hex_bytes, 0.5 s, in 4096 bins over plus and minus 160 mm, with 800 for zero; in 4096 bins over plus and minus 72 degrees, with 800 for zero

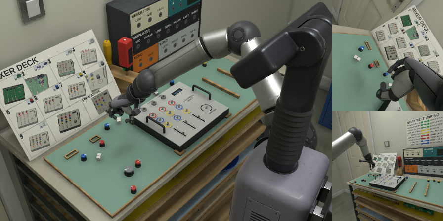R -144 849 974, 0 100 0, -92 0 40, 18, tips 13 18 91, 14 61 92, 5 36 62, -8 34 55. Base. Camera 970, 0 64 77, 100 0 0

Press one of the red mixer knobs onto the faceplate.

8008008008008008000007F768689C8319428977FDA8DA23800800800800800800
